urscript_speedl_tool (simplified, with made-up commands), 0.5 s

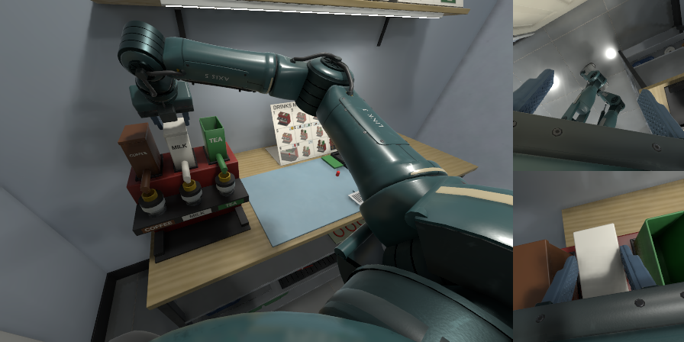R -221 184 447, -24 77 59, 92 -1 38, 55. L -505 179 -52, 1 100 1, 27 -1 96, 110. Base. Head -34 38. Camera 529, 0 61 79, 100 0 0

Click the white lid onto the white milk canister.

right: speedl(in_tool([0.021, 0.000, -0.028, 0.00, 0.00, 0.00]), a=5)
right: rq_move(150)
left: speedl(in_tool([0.000, 0.000, 0.000, 0.00, 0.00, 0.00]), a=5)
left: rq_move(0)
set_base([0.000, 0.000, 0.000])
set_head([0.00, 0.00])
